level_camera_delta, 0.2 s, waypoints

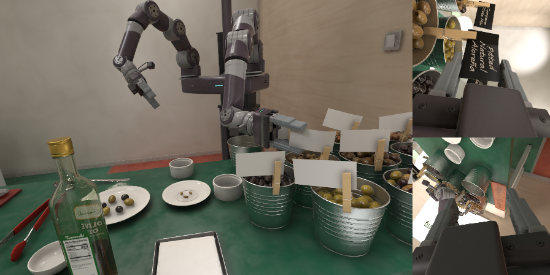R -222 106 920, 59 69 -42, -7 57 82, 74. L 211 174 520, 63 11 -77, -7 -98 -19, 56. Camera 376, -2 29 96, 100 7 0

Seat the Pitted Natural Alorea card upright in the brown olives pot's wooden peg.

R500500500 L501506501500500500497
